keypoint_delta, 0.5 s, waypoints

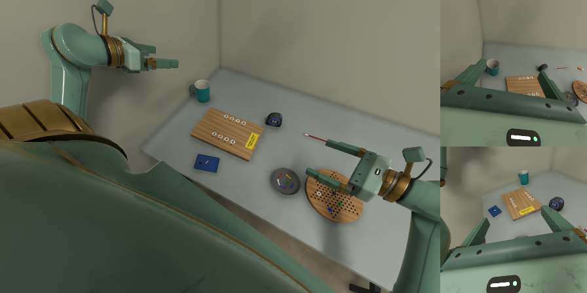R 276 367 195, -68 31 66, 69 -1 72, 110. L -177 250 482, 64 41 65, 71 -1 -70, 110. Camera 598, 0 85 53, 100 0 0

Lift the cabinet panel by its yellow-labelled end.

R490509515559510557455512445 L504535481445480566558475453
